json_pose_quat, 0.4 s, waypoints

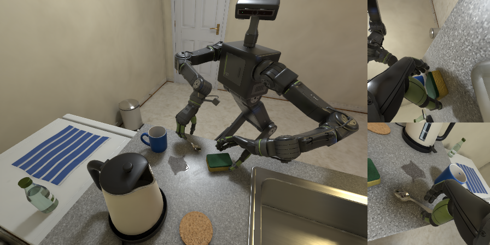R 482 211 41, -2 10 -99, 98 22 0, 27, tips 15 25 124, 24 68 125, 7 68 125, -10 41 66, -21 39 60. L 399 394 33, 72 -17 -67, 22 97 0, 88, tips 15 5 124, 21 -98 125, 4 -97 125, -13 -98 121, -28 -98 105. Camera 738 718 559, -33 -71 -62, -91 42 0
{"right": {"position": [0.482, 0.211, 0.041], "rotation": [0.040, -0.625, -0.779, -0.031], "gripper": 0.027, "thumb": [0.015, 0.025, 0.124], "index": [0.024, 0.068, 0.125], "middle": [0.007, 0.068, 0.125], "ring": [-0.010, 0.041, 0.066], "little": [-0.021, 0.039, 0.060]}, "left": {"position": [0.399, 0.394, 0.033], "rotation": [0.403, 0.103, 0.908, -0.046], "gripper": 0.088, "thumb": [0.015, 0.005, 0.124], "index": [0.021, -0.098, 0.125], "middle": [0.004, -0.097, 0.125], "ring": [-0.013, -0.098, 0.121], "little": [-0.028, -0.098, 0.105]}}

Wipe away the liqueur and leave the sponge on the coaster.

{"right": {"index": [0.024, 0.067, 0.125]}, "left": {"position": [0.399, 0.394, 0.029], "thumb": [0.015, 0.004, 0.124], "middle": [0.004, -0.098, 0.125], "ring": [-0.013, -0.098, 0.122], "little": [-0.028, -0.099, 0.105]}}
